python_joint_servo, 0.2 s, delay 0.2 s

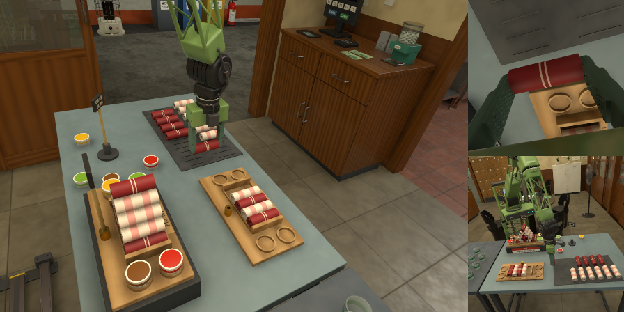R joints -2 51 105 1 24 -61, 854 23 78, 1 1 -100, 88 -47 0, 77. Torso joints 736. Base. Camera 255 -402 595, 70 38 -60, 53 -84 9
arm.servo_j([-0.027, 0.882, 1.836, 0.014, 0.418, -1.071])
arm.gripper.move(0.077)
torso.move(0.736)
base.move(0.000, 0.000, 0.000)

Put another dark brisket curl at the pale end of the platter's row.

arm.servo_j([0.088, 0.854, 1.892, 0.001, 0.397, -1.159])
arm.gripper.move(0.075)
